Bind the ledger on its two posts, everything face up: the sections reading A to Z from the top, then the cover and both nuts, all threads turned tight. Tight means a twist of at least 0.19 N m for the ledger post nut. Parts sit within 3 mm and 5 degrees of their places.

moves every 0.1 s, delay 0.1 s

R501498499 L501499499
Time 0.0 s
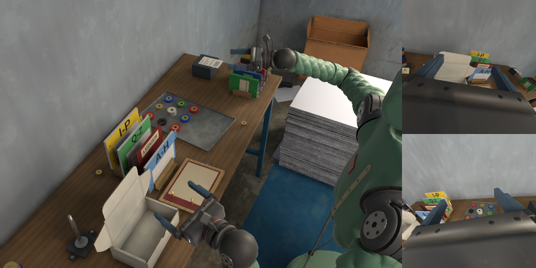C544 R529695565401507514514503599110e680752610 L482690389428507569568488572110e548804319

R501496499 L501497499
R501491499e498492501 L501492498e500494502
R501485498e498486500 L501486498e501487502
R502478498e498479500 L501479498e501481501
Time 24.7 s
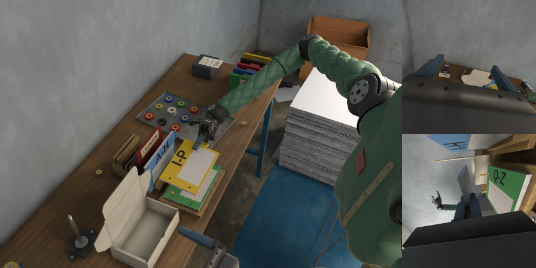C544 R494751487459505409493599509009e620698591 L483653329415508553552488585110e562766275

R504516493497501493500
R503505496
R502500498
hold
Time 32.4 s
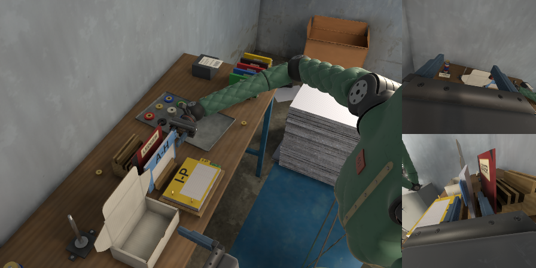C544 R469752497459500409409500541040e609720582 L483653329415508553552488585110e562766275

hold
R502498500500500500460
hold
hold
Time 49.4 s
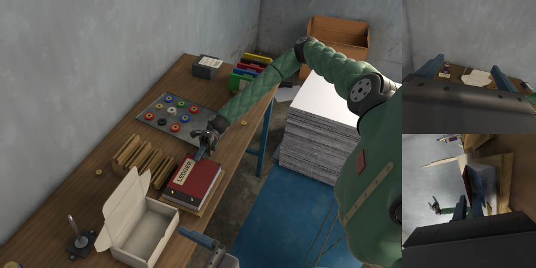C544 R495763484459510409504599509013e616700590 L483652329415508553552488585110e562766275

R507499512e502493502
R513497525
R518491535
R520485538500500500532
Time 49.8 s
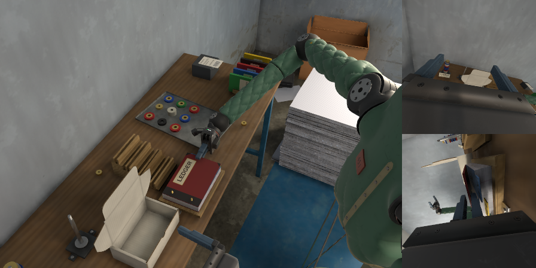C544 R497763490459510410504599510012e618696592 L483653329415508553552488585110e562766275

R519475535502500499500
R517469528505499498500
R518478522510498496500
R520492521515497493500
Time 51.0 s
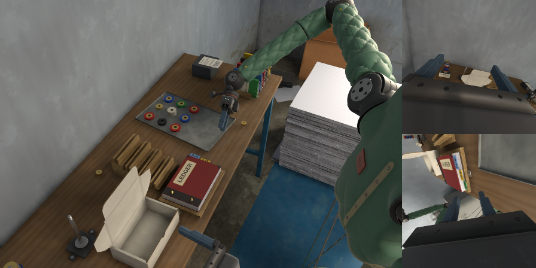C544 R523754525475565428520576562044e643654595 L483652329415507553552488585110e562767275

R523502524518496494500
R523503525519496494500e507486498
R522503524519497495500
R522503524518497495500
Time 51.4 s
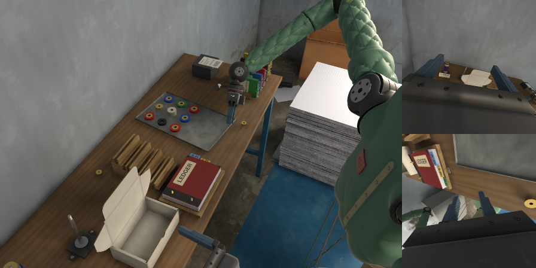C544 R531755534483581444522559578044e646647594 L483652329415507553552488585110e562767275

R522504524518496495500
R522507524519496494500
R521509524519496495500
R520511522519497495500
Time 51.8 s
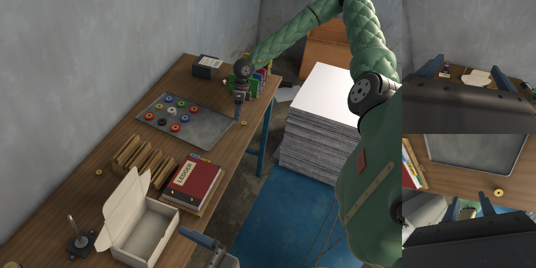C544 R540758545492594467521534592044e648639593 L483652329415507553552488585110e562767275

R518514522519497496500
R516515519518497496500
R512511513513497497500
R507506507508498498500
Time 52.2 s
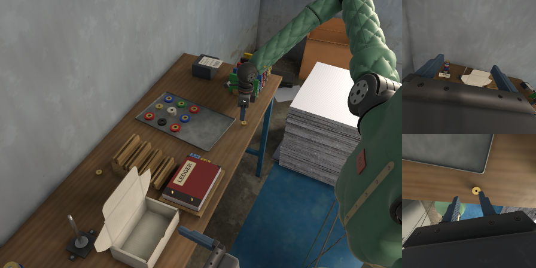C544 R547764554498600492518508598044e646637592 L483652329415507553552488585110e562767275

R504501503504500499500
hold
hold
hold
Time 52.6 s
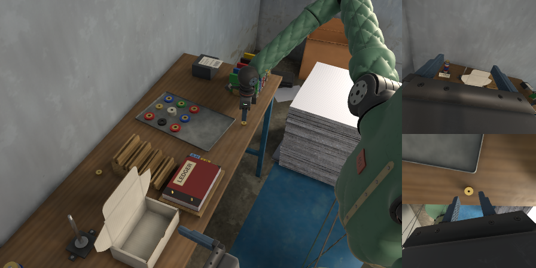C544 R549766556500600500517500599044e645638592 L483652329415508553552488585110e562767275

hold
R501514499
R501528499
R501529499
R501518500
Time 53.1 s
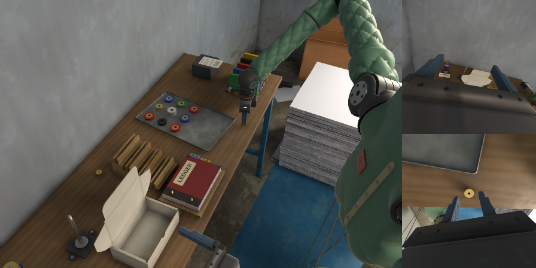C544 R549772556501600500517500599044e643642593 L483653329415507553552488585110e562767275

R502509498
hold
hold
R501498499500499501460
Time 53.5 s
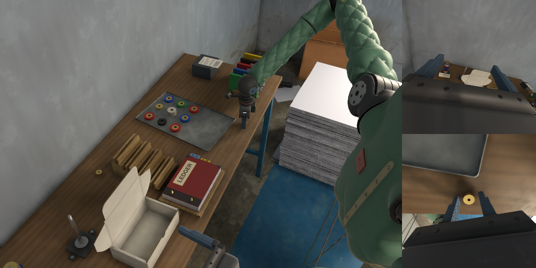C544 R549778556500600500517500599044e642646594 L483652329415508553552488585110e562767275

R500498500500499501460
R500498500500500500460
hold
R501495498
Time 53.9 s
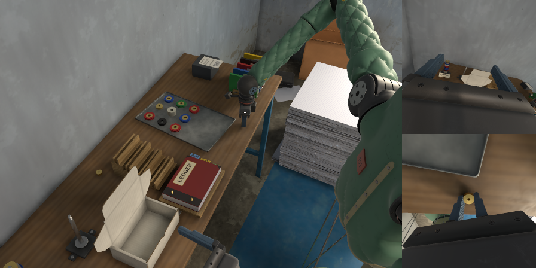C544 R549778556500600500516500599023e642645594 L483652329415508553552488585110e562767275

R500476496500498500500
R497455492500496500500
R492448482500490500500
R487452471500485500500
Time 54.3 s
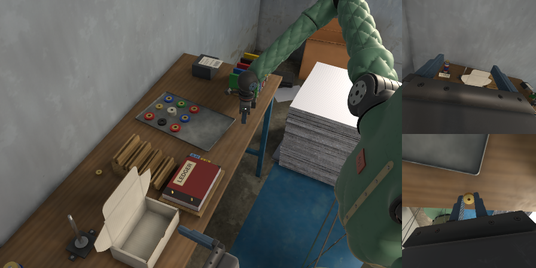C544 R548769555500600500514500599023e644640593 L483652330415508553552488585110e562767275

R483460464500482500500
R481467461500481500500
R478477456500480500500
R476484452500480500500
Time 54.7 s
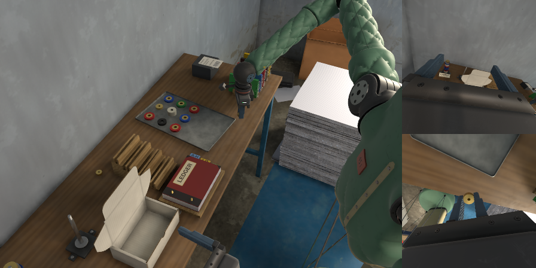C544 R541752541500600500489500599023e643642594 L483653329415507553552488585110e562767275

R476490449500481500500
R475492449500481500500
R475493448500481500500e453589494
R475494448500481500500
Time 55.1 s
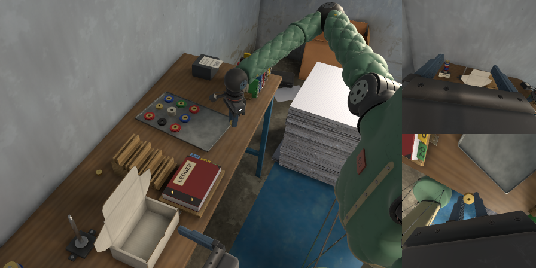C544 R531747521500600500462500592023e631671596 L483652330415508553552488585110e562766275

R475496447500481500500
R476498449500481500500
R475499448500481500500
R475500448500481500500
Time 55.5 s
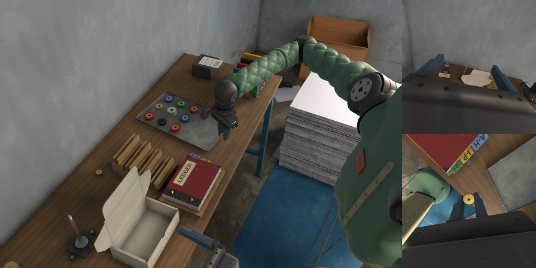C544 R519746497500600500435500576023e603708586 L483653329415508553552488585110e562766275

R475502449500481500500
R475503449500481500500
R476504449499482500500e446527465
R476505450499482501500e446506471
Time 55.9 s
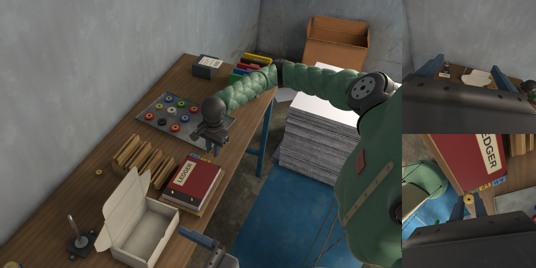C544 R510747478501600500419500558023e586721574 L483653329415508553552488585110e562766275

R475505449499481501500e443488475
R475506450500481501500e443479475
R476508451500481500500e449490470
R477509452499482500500
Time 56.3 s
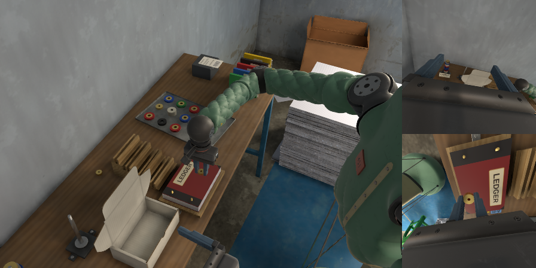C544 R499750458500600500406500534023e563719563 L483653329415508553552488585110e562766275

R484507465499487500500
R492503481500493501500
R498501493500497501500
R500499499
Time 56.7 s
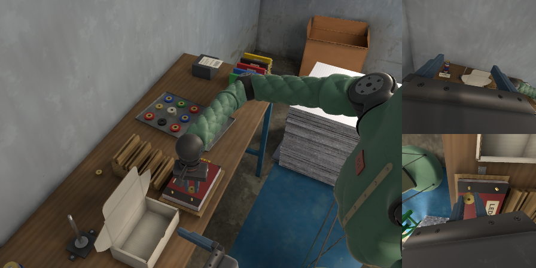C544 R492753442500600500401500515023e550720552 L483653329415507553552488585110e562766275

hold
hold
hold
hold
hold
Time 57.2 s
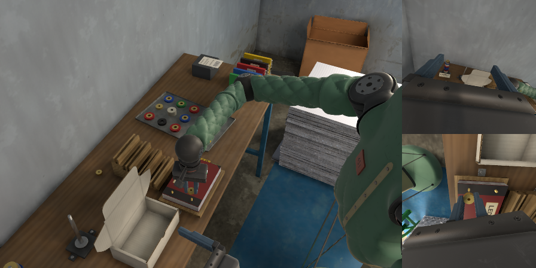C544 R491753442500600500401500514023e550720552 L483653329415507553552488585110e562766275

R502499502
hold
hold
hold
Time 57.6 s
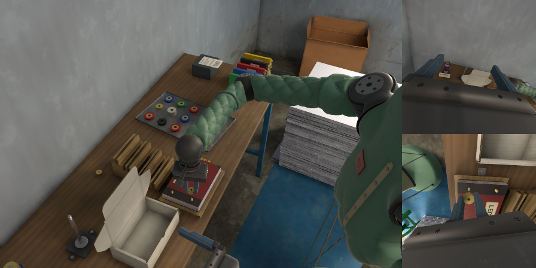C544 R492753442500600500401500514023e550720552 L483653329415507553552488585110e562766275

R501506501
R501513502
R502516502
R501514501
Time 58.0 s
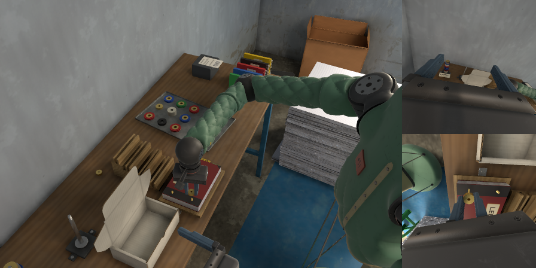C544 R492757443500600500401500514023e551721552 L483653329415507553552488585110e562766275

R501512500
R501508500
R501505500
R501504501499498500500
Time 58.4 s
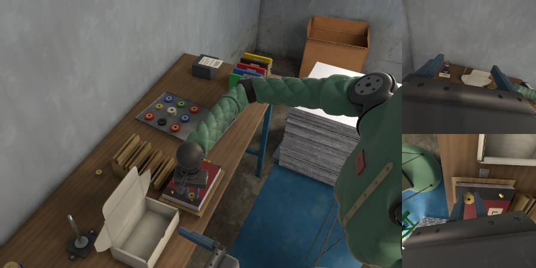C544 R492762443500600500401500515023e552723552 L483653329415507553552488585110e562766275

R501502501499492500500
R501501502500486500500
R501500501501483500500
R501500500501482499500
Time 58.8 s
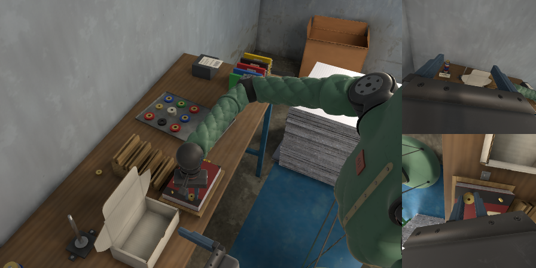C544 R492763443500600499400500501023e553723553 L483653329415507553552488585110e562766275

R501500500500481499500
R501500501500482500500
R501499501500490500500
R501499501500496500500
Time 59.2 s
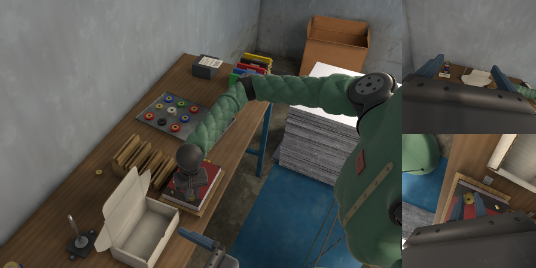C544 R492764443500600500403500476023e552721553 L483653329415507553552488585110e562766275

hold
hold
R501499501500479500500
R501499501500457500500
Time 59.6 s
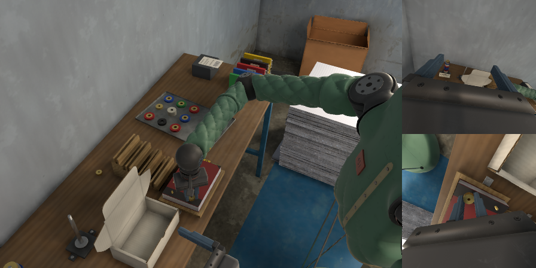C544 R492764443500600500404500472023e551720553 L483653329415507553552488585110e562766275

R500499500500446500500
R500498500500446500500
R501498500500445500500
R501499500500446500500
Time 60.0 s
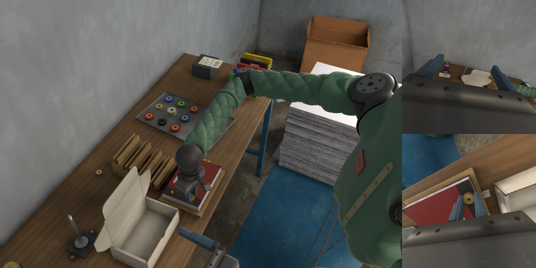C544 R491764443500600500450500413023e549715555 L483653329415507553552488585110e562766275

R501499500500446500500
R501499500500446500500
R501498500500446500500
R501499500500448500500
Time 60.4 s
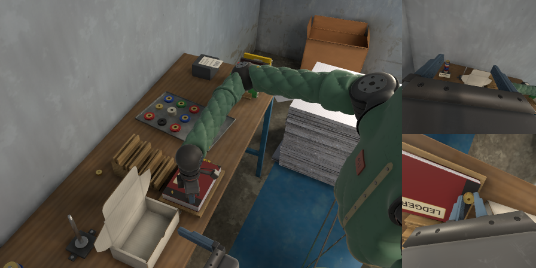C544 R491764442500600500536500407023e547708556 L483653329415507553552488585110e562766275

R501500500500460500500
R501501501500472500500
R501500501500480500500
R501501501501486500500
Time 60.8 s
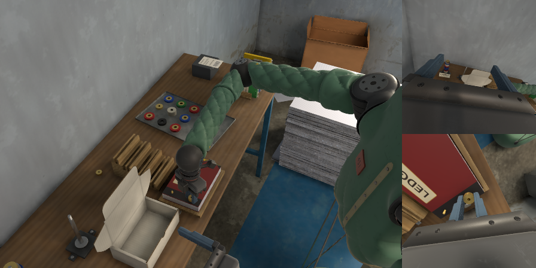C544 R491765442500600500571500429023e546705556 L483653329415507553552488585110e562766275

R500501501501511500500
R500501501500539500500
R500501501500555501500
R500501502500557501500
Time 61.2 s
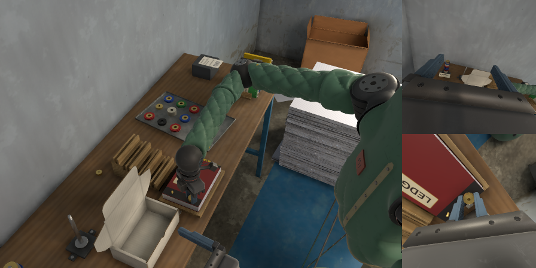C544 R491765442500600500549500413023e546706556 L483653329415507553552488585110e562766275

R501501502500558501500
R501501502501559500500
R501501502501559500500
R501501502500558501500
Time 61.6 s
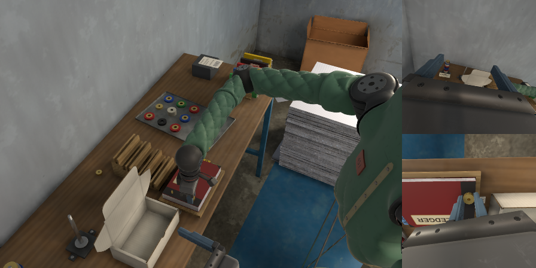C544 R491765442501600500469500405023e548712555 L483653329415507553552488585110e562766275

R501501502500559501500
R502501502501559500500
R502501501501560500500
R502501501501559500500
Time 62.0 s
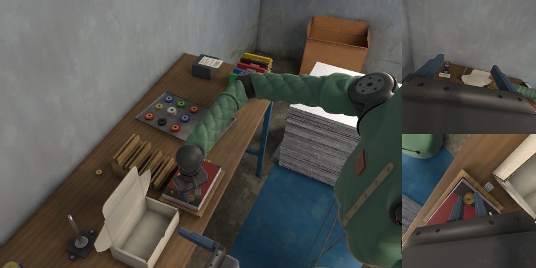C544 R491765442500600500409500459023e551719554 L483653329415507553552488585110e562766275

R502501501500558500500
R502501501500559500500
R502501501501558500500
R502501500501560500500
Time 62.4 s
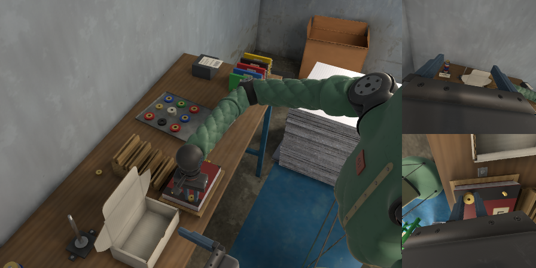C544 R492765443500600499408501540023e554726552 L483653329415507553552488585110e562766275

R502501500500559500500
R502501500500559501500e508526487
R502501500500558501500
R502501500500560500500
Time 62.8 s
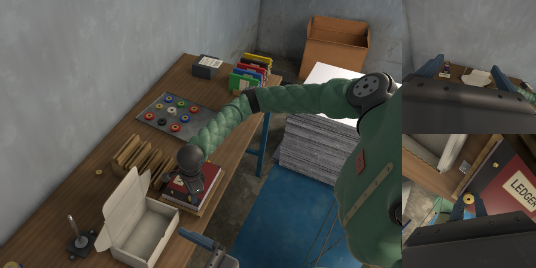C544 R492765442499600500478500597023e558737547 L483653329415507553552488585110e562766275

R501501500500559500500
R501501500500559500500
R501501500500559500500
R501501500500558500500e509530477
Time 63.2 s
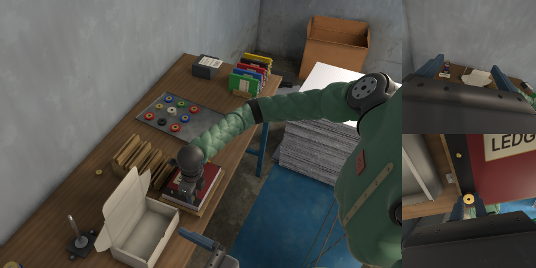C544 R492765442499600500549501587023e560744543 L483653329415507553552488585110e562766275

R501501500500559500500
R501501500500559500500
R501501500500558500500e505518483
R501501500500555500500e501507492
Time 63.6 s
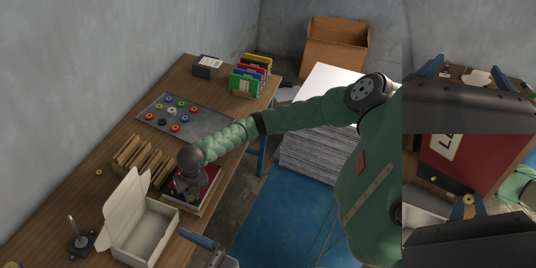C544 R492765442499600500597501523023e565756534 L483653329415507553552488585110e562766275

R501501501500536500500
R501501501500516500500
hold
hold
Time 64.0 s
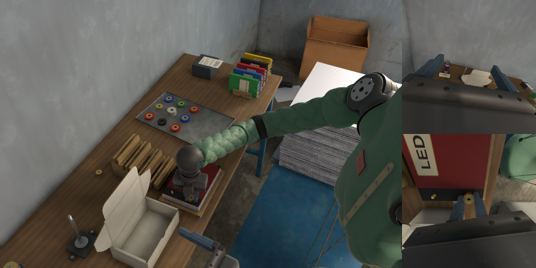C544 R491765442500600501598500481023e565758532 L483653329415507553552488585110e562766275

R501501501500501500510
hold
hold
hold
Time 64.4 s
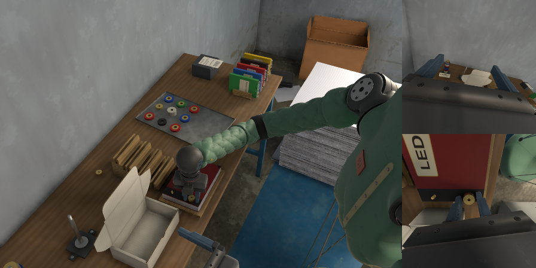C544 R491766442500600501598500481033e565758532 L483653329415507553552488585110e562766275

R502498500500496500500
R502498500499477500500
R501499501499456500500
R500499502500445500500
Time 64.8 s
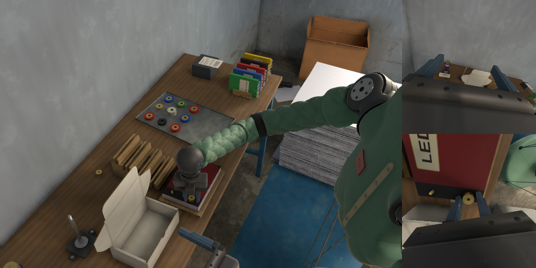C544 R492766442500600500600500503033e565757534 L483653329415507553552488585110e562766275

R501499501500443500500
R501498501499442500500
R501498501499442499500
R501498500500443499500
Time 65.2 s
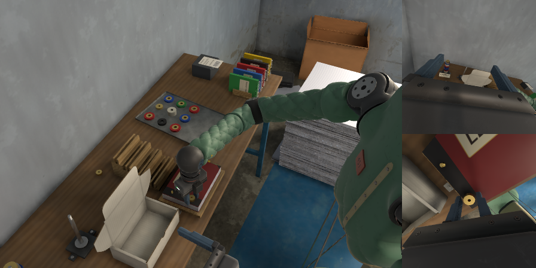C544 R491766442499600500566500575033e560744543 L483653329415507553552488585110e562766275

R501498500500443500500
R501498500499442500500
R501498501499442499500
R501499501499442499500
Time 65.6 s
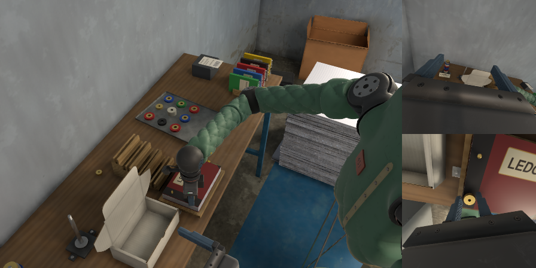C544 R491765442500600500479500598033e555732549 L483653329415507553552488585110e562766275

R501499500499442500500
R501499501499443500500
R501498501500442500500
R501498500500442500500
